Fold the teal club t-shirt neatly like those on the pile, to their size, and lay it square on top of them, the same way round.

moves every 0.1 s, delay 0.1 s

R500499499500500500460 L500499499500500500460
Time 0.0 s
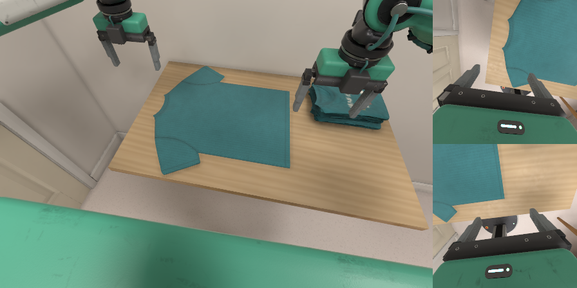C555 R563582331500600499599500485110e646538289 L449586379500600500599500486110e376544322

R500502499500500500460 L501502496500500500460
R499507499500500500460 L503507491500500500460
R498513498500500500464 L505511485500500500460
R497516498 L507514482500501500500
R496520499501501500500 L508517479
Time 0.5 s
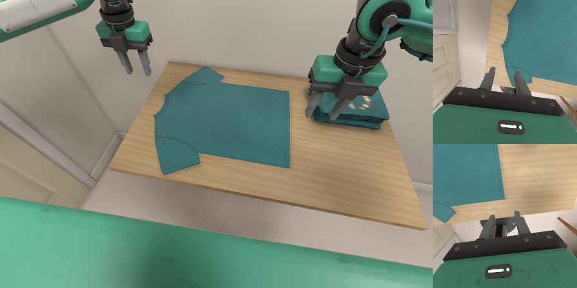C555 R562587331500600499599500485042e645541290 L451591373500600500599500485042e374546321

R495523499 L509521476
R495525499 L510524473
R495528499 L511525471500501500500
R495530499500501500500e498513505 L512527469
R494530499e496511506 L512527468500501500500
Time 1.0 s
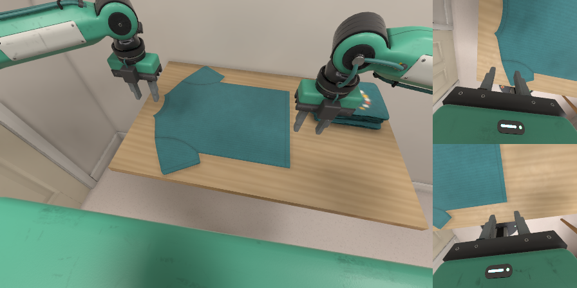C555 R560602331500600500599500483042e644548293 L456604359500600500599500484042e372551319

R494531498 L512529467e499507500
R494531498 L512529467500501500500e501508502
R494530499501501500500 L512528468
R495530499 L512527469500501500500
R495528499 L511525471
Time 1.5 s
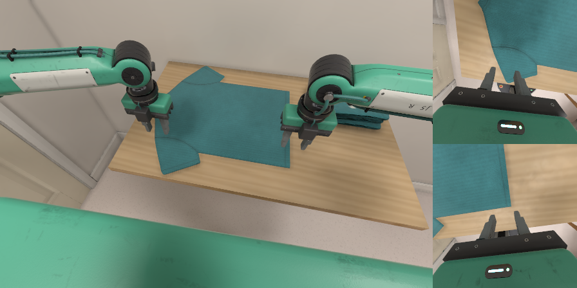C555 R556619331500600500598500482042e642555296 L463620342499600500598501482042e373557320

R495526499500501500500 L511524472
R495523499 L509521475500501499500
R496520499 L508519478
R497516499 L507515482
R498514499 L506512485
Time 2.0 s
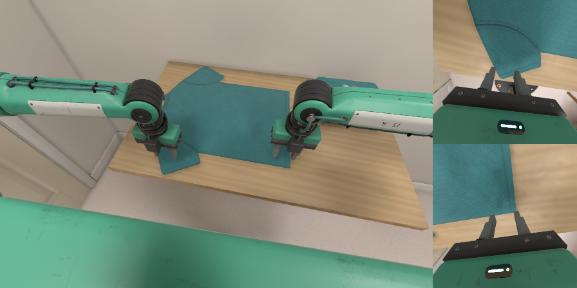C555 R554631331500600500598500481042e640562298 L467631329500600500598500481042e376563322

R499508499 L504508490
R499503499
hold
R500499499
L500499499
hold
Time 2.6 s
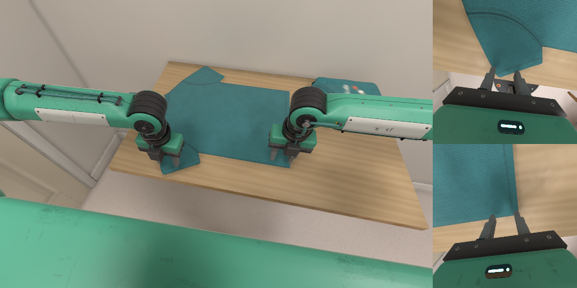C555 R554634331500600500598500481042e639563298 L468634327500600500598500481042e376565323

hold
R500498498 L500499498
hold
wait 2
R501502500 L500501499
R501504499 L500503499
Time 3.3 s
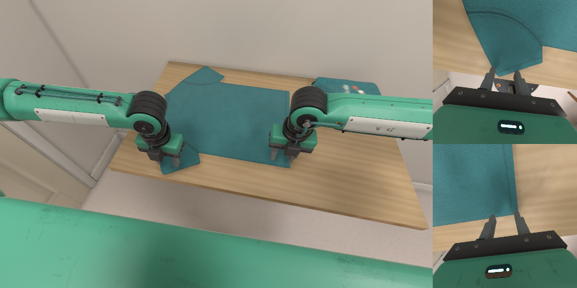C555 R554634331500600500598500481042e639563298 L468634327500600500598500481042e376565323

R500506499 L500506499e504500502
R500508499 L500508500
R501509499 L500508500
R501508499 L500508499
R500506499 L501507498
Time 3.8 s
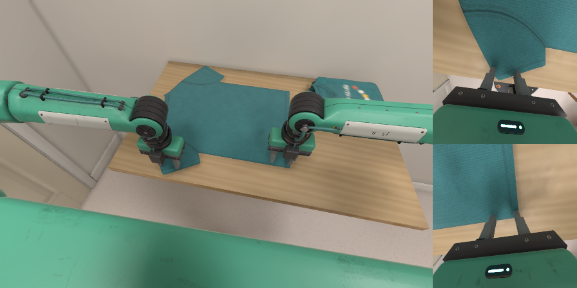C555 R554638330500600500598500481042e639565298 L468638327500600500598500481042e377566323

R500505499 L500505499
hold
L500500499500500500497
hold
hold
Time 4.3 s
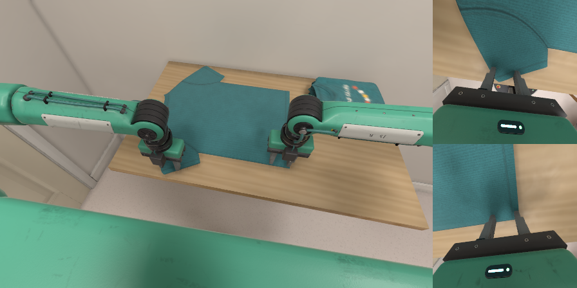C555 R554639331500600500598500481042e639566298 L468639327500600500598500481039e377567323

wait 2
R500501499 L500500499
R500502499 L500501499
R500502499 L500502499500500501503
R500503499 L500502499
hold
L500503500
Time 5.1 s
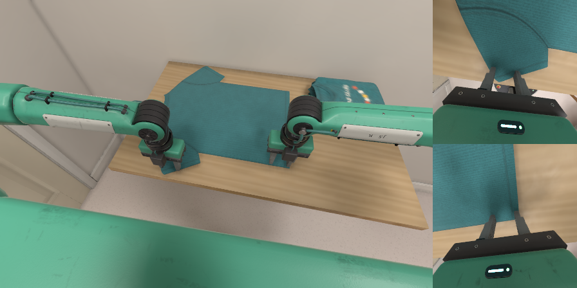C555 R554639331500600500598500481042e639566298 L468640327500600500598500481042e377567324

hold
L500502499500500500500
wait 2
R500504499 L500503499
R500505499 L500504499
hold
R500506499 L500505500
hold
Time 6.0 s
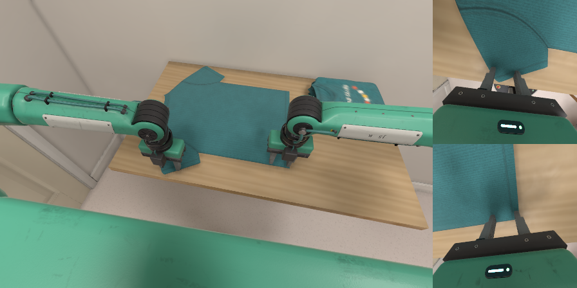C555 R554640331501600500598500481042e639566299 L468640327501600500598499481042e377567324

hold
hold
R500506499500501501490 L500505499500500501490
R499505500500501501490 L500504499500500501490
R498504500499500500494 L499503500500500501494
R496503500 L499502500
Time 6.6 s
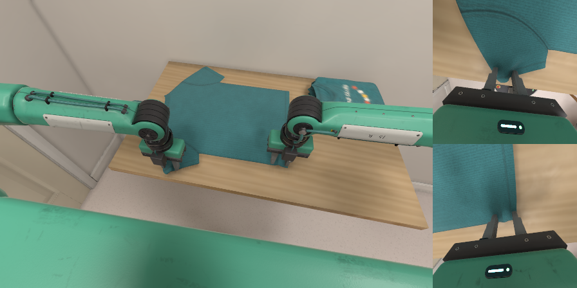C555 R554639331501600500598500480027e639566299 L468640327500600500598500480032e377567324

R496501500
R497501499
hold
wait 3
R498502499500500501490 L499502499501500500490
R496502500500500501490
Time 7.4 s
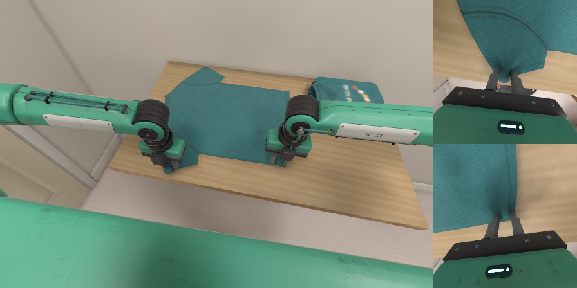C555 R553639331500600500598500480027e638567299 L468640327500600500598500480027e377567323

R495501500500500500492 L499502499500500501500
R496501500 L499502499500500501497
hold
R499501499
hold
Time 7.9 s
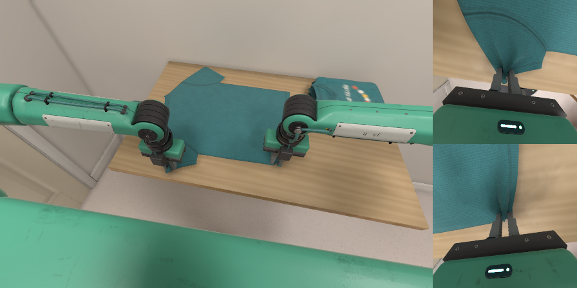C555 R551639331500600500598500480013e637567300 L468640327500600500598500480014e377567323

hold
R499502499500500500503
hold
R500501499
hold
R500502499500500501503
hold
R500501499500500500497
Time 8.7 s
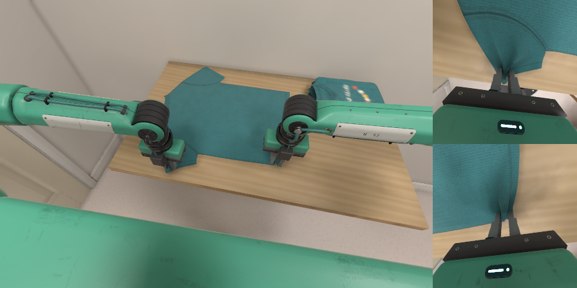C555 R551639331500600500598500480016e637567300 L468640327500600501598500480014e377567323

R500502499500499500492 L500502499500500500486
R499502499500499500493
R498501499500500500500
R496501500
R496502500
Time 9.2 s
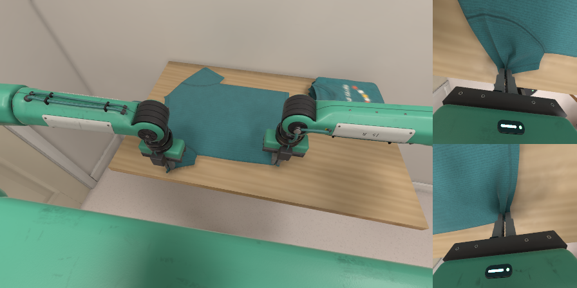C555 R550639331500600500598500481004e636567301 L468640327501600500598500480004e377567323

R497501500
hold
hold
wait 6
R499498499499500500500 L499496500499500501500
R500495499 L499490500
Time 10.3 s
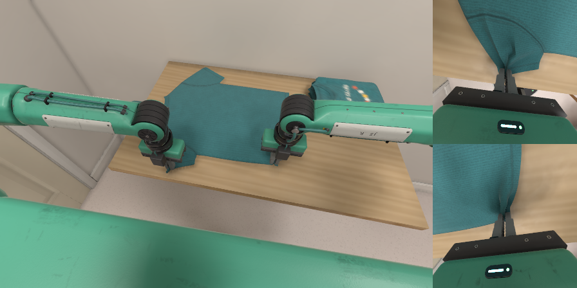C555 R550639332500600500598500480004e636567301 L468639327500600500598500480004e377567323

R500494499498500501500 L500486500498500500500
R500493499498500501500 L501484500498500500500
R500493500497500501500 L501484502498500501500
R501492501497500501500 L501483504498500501500
R501492503497500500500 L502481506497500501500
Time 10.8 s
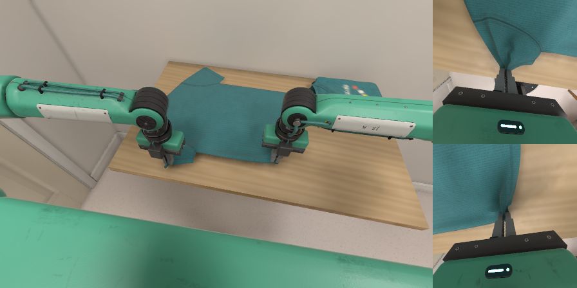C555 R550636332499600495598500480004e636565301 L469631328499600496598500481004e377563324

R501492503497500500500 L502480508497500501500
R501491504496500501500 L502479511497500500500e504487504
R502491505496500501500 L503479513497500500500
R502491507496500501500 L504479516496500501500
R502491508496500501500 L504480520496500501500
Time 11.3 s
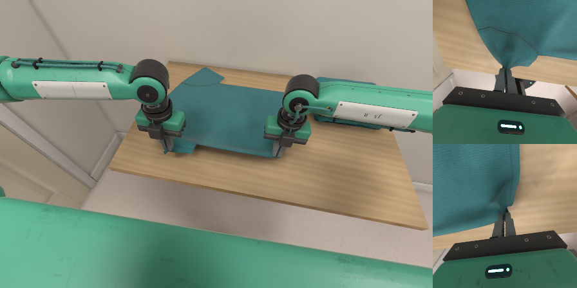C555 R550631335497599488598500480004e635564302 L470620335498599490598500481004e380557326

R503492509495500501500 L505481524496500501500
R503492510495500501500 L506482526496501501500
R503493511496500501500e495495505 L506484528497500501500
R503494512496500501500 L507487531497500501500
R503495513495500501500 L507490533496500501500
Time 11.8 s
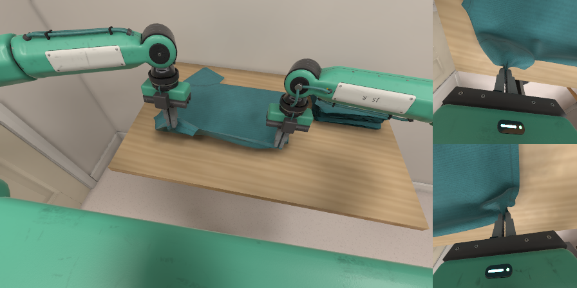C555 R552628341495598480598500480004e633562304 L473612350496598483598500481004e387554331

R503496514495500501500 L507493534496500501500
R504497515495500501500 L508496534496500500500e522498513
R504499514495500500500 L508500533496500500500e523499513
R503500513495500501500 L507503533496500501500
R503501512495500501500 L506506531496500501500
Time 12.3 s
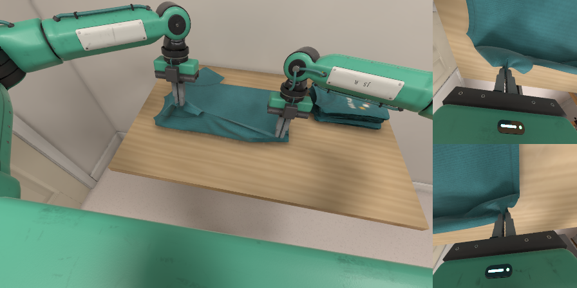C555 R554627349494595470598500480004e629562307 L477611369495596474598500481004e398554338

R503502511495500501500 L506509530497500501500
R503503510496499501500 L506512528497500501500
R503504509496500501500 L505514524497500501500
R502504509496500500500 L505515521497500501500
R501505507496500500500 L504516517497500501500
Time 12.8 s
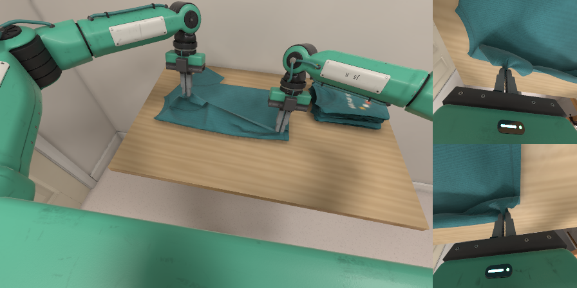C555 R555629355492592461598500480004e624565311 L480617384493594467598500481004e411558343

R501505506496500501500 L503516514497500500500
R502505504496500501500 L503515512498500500500
R501505503497500500500 L502515509498500501500e518507504
R501505502497500500500 L502515506498500501500e519506505
R501504501497500501500 L501514505498500500500
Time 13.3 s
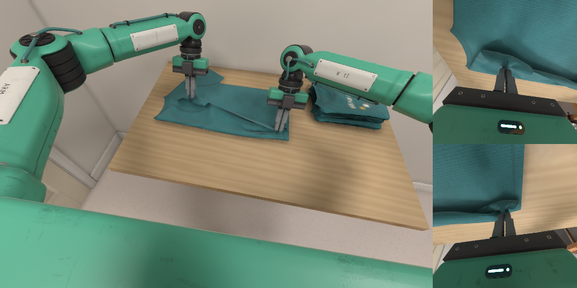C555 R556632358491589455598500480004e621567313 L481626391492592462598500481004e420562346

R501504500498500501500 L501513503498500500500
R500504500498500500500 L500512501
R500502500498500500500 L500509500499500501500
R500502499 L500507499499500500500
R500501499499500500500 L500504499499500500500
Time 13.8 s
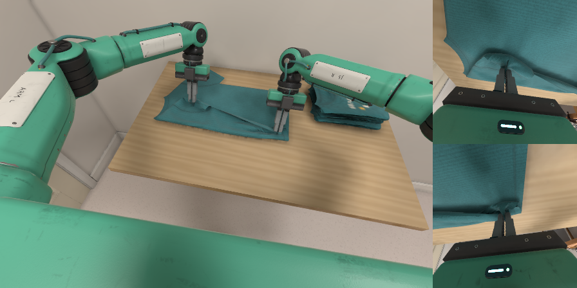C555 R556634358490587452598500480004e619569313 L481633392492591459598500481004e424566346

hold
R500499499 L500499499
hold
hold
R500498499501500500500 L500495498501500500500
R500496499502500500500 L499490498502500500500
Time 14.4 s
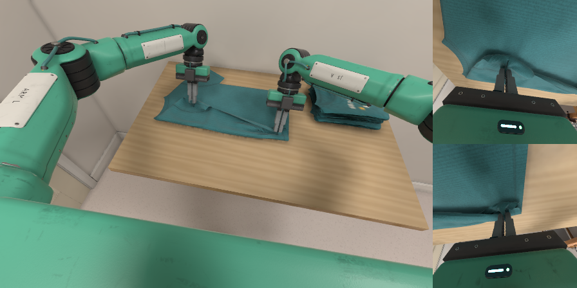C555 R556634358490587451598500480004e619569313 L481633392492591459598500481004e424566346

R500494498503500499500 L499486497502500499500
R499494497504500499500 L499485495502500499500
R499494496504500499500 L498483492503500499500
R499493495504500499500 L497482489504500500500
R498492493505500499500 L497481484504500500500e483487496
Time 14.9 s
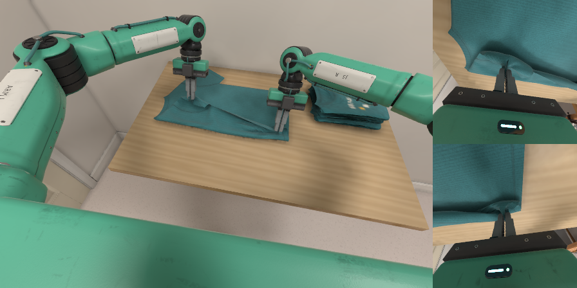C555 R555632357492590457598500480004e622567312 L481625389493593464598500481004e417562345

R498492491505500499500 L496480480504500499500
R498493488505500499500 L495480475505500499500
R497494486506500499500 L494482471505500499500
R497495484506500499500 L492485465504500499500
R496495483506500499500e510493493 L491488461504500499500
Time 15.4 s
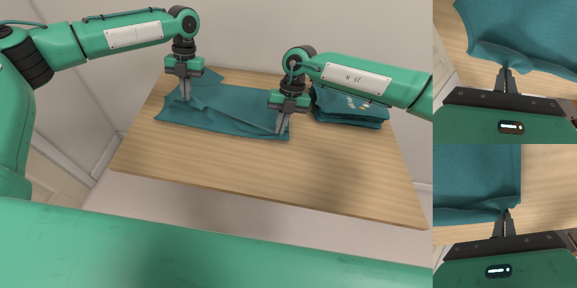C555 R554628351493594467598500480004e628564308 L478615375494596473598500481004e402556340

R496497481506500499500 L491492458505500499500
R496499480506500499500 L491496455506500499500
R496501480506500499500 L491501453505500499500e475498486
R495502480507500499500 L491506454505500499500
R496505480507500499500 L491511456505500499500
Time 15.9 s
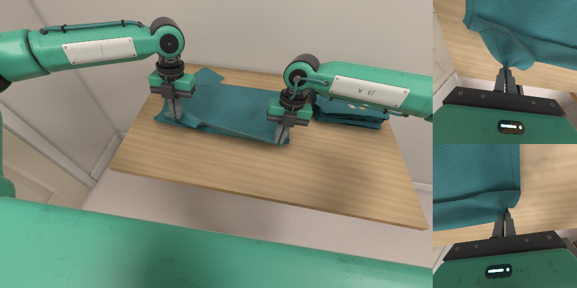C555 R552628341495598479598500480004e633562304 L473615351497598483598500481004e387555331

R496507482506500499500 L491515458505500499500
R497507484506500499500 L493517464505500499500
R497508486506500499500 L494520469504500499500
R498509488505500499500 L495522473504500500500
R498509490505500499500 L496522478504500500500e494509495
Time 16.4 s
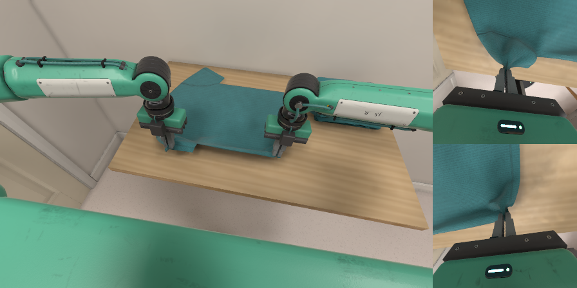C555 R550633333497599490598500480004e636564302 L470625332498600492598500481004e379560325

R498508492505500499500 L497521484504500499500e496506496
R498508494505500499500 L497520487504500499500e497509496
R499507496504500499500 L498518491503500499500
R500506498503500499500 L499516495503500499500
R500506498503499499500 L500514497503500500500
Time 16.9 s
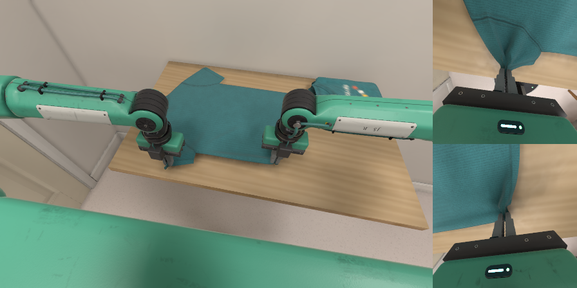C555 R549637331499600498598500480004e636565301 L468636326500600498598500481004e377565323

R500505498 L500511498
R500502499501500500500 L500506498501500500500
R500500499
hold
hold
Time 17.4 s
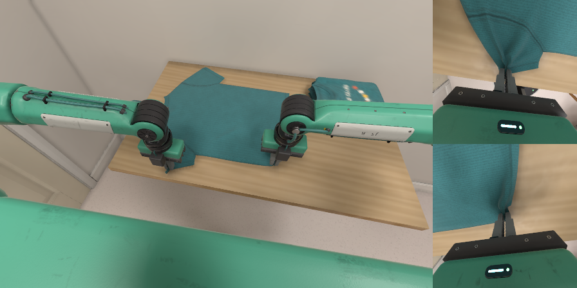C555 R549639330500600500598500481004e636566301 L468639326500600500598500481004e377566323

R503500499501500500537 L500500499500500500538
R505500498
R507500498 L500500499
R508500498 L501500499
R507501498 L501501499
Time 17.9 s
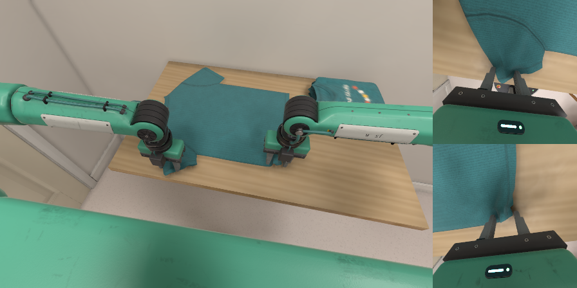C555 R552639330500600500598500481041e638566299 L468639326500600500598500481042e377567323

R505501498
R503500498
hold
hold
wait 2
R501489499500500500489 L500489499500500500490
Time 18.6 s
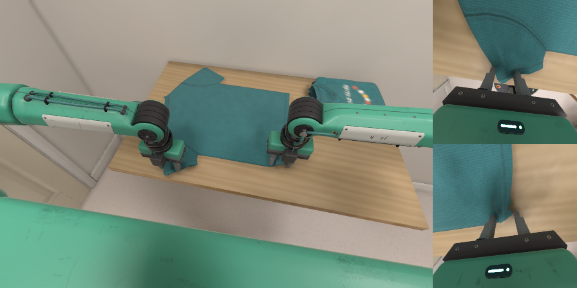C555 R553639329500600500598500481041e639566298 L468640326500600500598500481042e377567323

R501480499500501500500 L500480499500502500500
R500484500500508500500 L500484499500508500493
R500494500500515500500e498496502 L499494500500515500500
R501499500500518500500 L499499501500518500500
R501499499500519500500 L500500500500519500500
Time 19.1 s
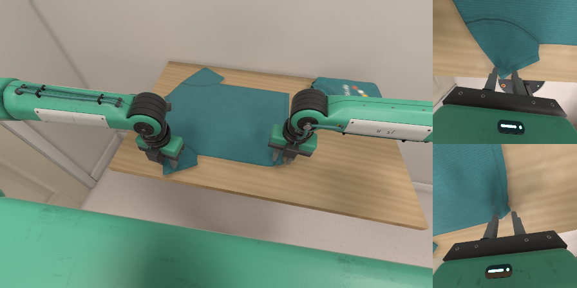C555 R554634330500600500593500463030e640563298 L468634326500600500593500463031e377564323

R501500499500519500500 L500499499500519500500e503495502
R501500499500519500500 L500499499501519500500
R501499500500519500500 L500499499500518500500
R501499500500519500500 L500499499500519501500
R501500500500518500500 L500499500500519500500
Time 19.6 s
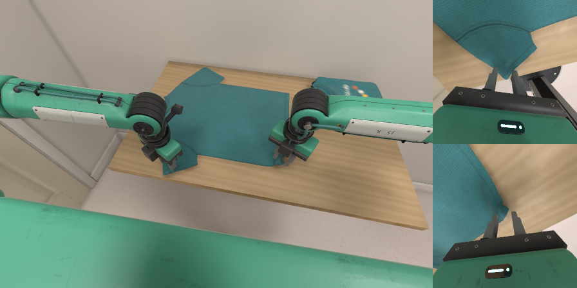C555 R554634330500600500574500433030e640565297 L468634326500600500574500432031e377562324

R501500499500519500500 L500499500500519500500
R501499499500519500500 L500500499500518500500
R501499499500519500500 L500500499500518500500
R501499500501519500500 L500499499500519500500e500496501
R501499500501519500500 L499499500500519500500
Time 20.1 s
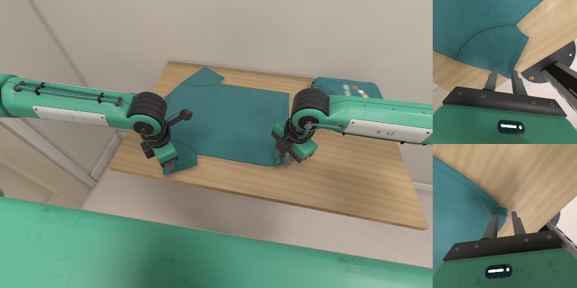C555 R555634330500600500545500411030e641566297 L468634326500600500546500411031e377561324

R501500499500518501500 L500499499500519501500
R501500499500518501500e500501499 L500499499501519500500
R501500500500519500500 L500499500501519500500
R501499500500519500500 L499499500500518500500
R501499499500519500500 L500500499500518500500
